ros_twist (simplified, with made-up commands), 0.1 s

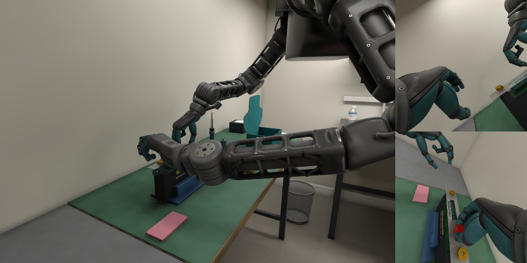R 418 18 157, 0 1 -100, 73 68 0, 16, tips 16 30 124, 24 61 125, 6 61 125, -10 43 56. L 427 272 197, 69 -28 -66, -61 26 -75, 50, tips 15 -14 124, 24 -79 125, 6 -79 125, -10 -40 66. Base. Camera 125 817 432, 28 -93 -24, -96 -29 -1

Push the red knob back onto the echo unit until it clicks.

right_twist: {linear: {x: 0.000, y: 0.000, z: 0.000}, angular: {x: 0.00, y: 0.00, z: 0.00}}
right_gripper: {position: 0.020}
right_thumb: {thumb_x: 0.000, thumb_y: -0.034, thumb_z: 0.006}
right_index: {index_x: 0.001, index_y: 0.023, index_z: 0.005}
right_middle: {middle_x: 0.001, middle_y: 0.028, middle_z: 0.006}
right_ring: {ring_x: 0.000, ring_y: 0.000, ring_z: 0.000}
left_twist: {linear: {x: 0.000, y: 0.000, z: 0.000}, angular: {x: 0.00, y: 0.00, z: 0.00}}
left_gripper: {position: 0.049}
left_thumb: {thumb_x: 0.000, thumb_y: 0.000, thumb_z: 0.000}
left_index: {index_x: 0.000, index_y: 0.000, index_z: 0.000}
left_middle: {middle_x: 0.000, middle_y: 0.000, middle_z: 0.000}
left_ring: {ring_x: 0.000, ring_y: 0.000, ring_z: 0.000}
cmd_vel: {linear: {x: 0.000, y: 0.000}, angular: {z: 0.00}}
